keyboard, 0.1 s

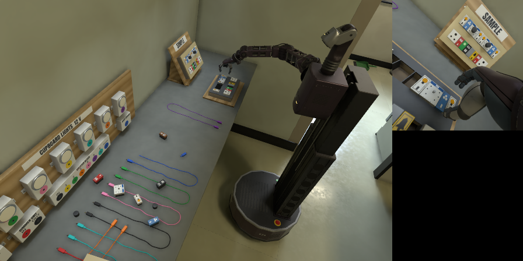R 302 919 1572, -1 100 1, -93 -1 37, 53, tips 13 7 105, 20 72 105, 5 72 105, -8 33 55, -18 34 49. Base. Camera 1026, 7 70 71, 99 -10 0

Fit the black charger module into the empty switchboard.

> r1 z4
